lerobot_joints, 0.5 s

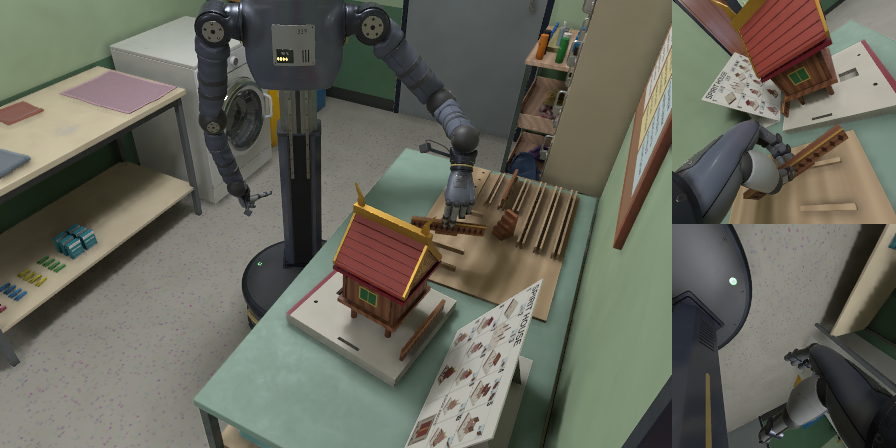R joints -6 13 -99 24 -83 32 -103, -157 -171 557, -63 68 -39, -27 -65 -71, 96, tips 15 -12 123, 21 106 124, 4 106 125, -13 107 122, -28 104 102. L joints 6 44 1 96 51 -61 -10, 532 412 968, 5 -1 -100, -98 22 -5, 3, tips 15 -35 124, 24 -54 125, 7 -53 125, -10 -43 56, -22 -42 51. Torso joints 843. Base. Camera 1608 55 1821, -78 4 -62, 4 100 1
{"right_j1.pos": -6.2, "right_j2.pos": 13.1, "right_j3.pos": -98.6, "right_j4.pos": 24.4, "right_j5.pos": -83.2, "right_j6.pos": 31.7, "right_j7.pos": -102.9, "right_grip.pos": 100, "right_thumb_x.pos": 15.0, "right_thumb_y.pos": -12.0, "right_thumb_z.pos": 123.1, "right_index_x.pos": 21.1, "right_index_y.pos": 105.7, "right_index_z.pos": 124.2, "right_middle_x.pos": 4.0, "right_middle_y.pos": 106.3, "right_middle_z.pos": 125.3, "right_ring_x.pos": -12.5, "right_ring_y.pos": 106.7, "right_ring_z.pos": 121.6, "right_little_x.pos": -28.2, "right_little_y.pos": 104.4, "right_little_z.pos": 102.2, "left_j1.pos": 6.3, "left_j2.pos": 44.4, "left_j3.pos": 0.7, "left_j4.pos": 96.0, "left_j5.pos": 51.1, "left_j6.pos": -61.5, "left_j7.pos": -9.8, "left_grip.pos": 4, "left_thumb_x.pos": 15.3, "left_thumb_y.pos": -35.0, "left_thumb_z.pos": 124.1, "left_index_x.pos": 23.7, "left_index_y.pos": -53.8, "left_index_z.pos": 125.1, "left_middle_x.pos": 6.9, "left_middle_y.pos": -53.2, "left_middle_z.pos": 125.1, "left_ring_x.pos": -10.1, "left_ring_y.pos": -43.4, "left_ring_z.pos": 55.7, "left_little_x.pos": -21.9, "left_little_y.pos": -41.6, "left_little_z.pos": 50.6, "t1.pos": 843.2, "forward.pos": 0.0, "left.pos": 0.0, "turn_left.pos": 0.0}

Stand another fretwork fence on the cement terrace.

{"right_j1.pos": -6.2, "right_j2.pos": 13.2, "right_j3.pos": -98.7, "right_j4.pos": 24.7, "right_j5.pos": -83.4, "right_j6.pos": 31.7, "right_j7.pos": -102.6, "right_grip.pos": 100, "right_thumb_x.pos": 14.9, "right_thumb_y.pos": -12.0, "right_thumb_z.pos": 123.1, "right_index_x.pos": 21.1, "right_index_y.pos": 105.6, "right_index_z.pos": 124.3, "right_middle_x.pos": 3.9, "right_middle_y.pos": 106.3, "right_middle_z.pos": 125.3, "right_ring_x.pos": -12.6, "right_ring_y.pos": 106.7, "right_ring_z.pos": 121.6, "right_little_x.pos": -28.2, "right_little_y.pos": 104.3, "right_little_z.pos": 102.2, "left_j1.pos": 26.2, "left_j2.pos": 33.4, "left_j3.pos": -14.7, "left_j4.pos": 74.2, "left_j5.pos": 57.9, "left_j6.pos": -60.7, "left_j7.pos": -34.6, "left_grip.pos": 0, "left_thumb_x.pos": 16.1, "left_thumb_y.pos": -46.2, "left_thumb_z.pos": 120.4, "left_index_x.pos": 22.6, "left_index_y.pos": -49.0, "left_index_z.pos": 123.3, "left_middle_x.pos": 6.1, "left_middle_y.pos": -46.9, "left_middle_z.pos": 122.2, "left_ring_x.pos": -10.2, "left_ring_y.pos": -43.7, "left_ring_z.pos": 55.5, "left_little_x.pos": -21.5, "left_little_y.pos": -41.6, "left_little_z.pos": 50.6, "t1.pos": 842.9, "forward.pos": 0.0, "left.pos": 0.0, "turn_left.pos": 0.0}
